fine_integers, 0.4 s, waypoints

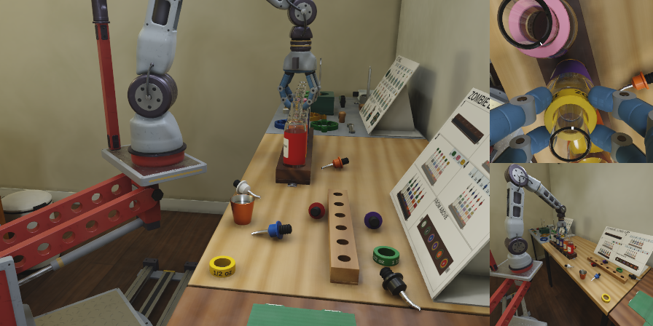R 654 -247 179, 1 0 -100, 49 -87 0, 28, tips 19 -23 146, 18 22 146, -18 23 146, -18 -24 146. Base. Camera -188 -1155 400, 55 77 -31, 81 -58 -1
65364,-24735,17864,30372,8010,178,2832,1894,-2263,14570,1842,2169,14596,-1842,2302,14634,-1842,-2423,14595,0,0,0

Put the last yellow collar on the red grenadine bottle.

65313,-24738,19563,30367,8008,168,3967,1845,-2823,14656,1842,2836,14606,-1842,2842,14636,-1842,-2872,14645,1,6,0
